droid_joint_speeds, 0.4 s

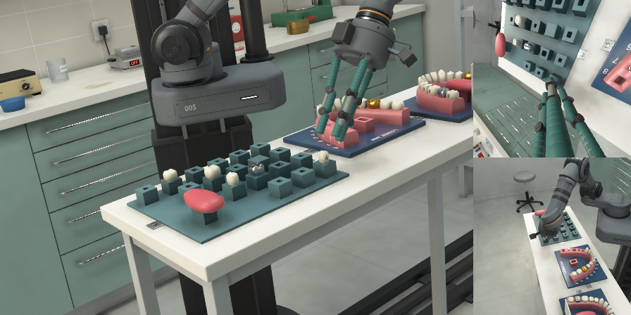R joints 8 -81 39 92 -53 91 149, 419 217 51, 29 -51 -81, -95 -8 -29, 30. Torso joints 754. Base. Camera 1458 -62 390, -94 9 -32, 14 98 -14

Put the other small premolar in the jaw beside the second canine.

[0.21, -0.05, -0.20, 0.06, 0.23, -0.21, -0.10, 0.76, 0.000, 0.000, 0.000, 0.000]
